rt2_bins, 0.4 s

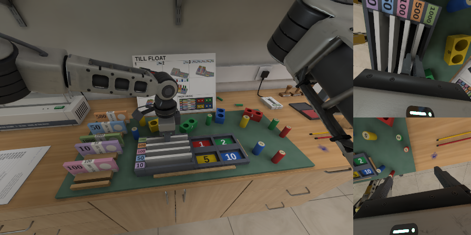R 381 -527 221, 0 0 -100, 0 -100 0, 110. L 436 -19 73, 0 0 -100, 100 -1 0, 8. Base. Camera 124 -11 435, 76 -10 -65, -13 -99 0

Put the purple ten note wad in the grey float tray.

0 128 128 128 128 128 128 0 128 127 127 128 128 128 202 128 128 128
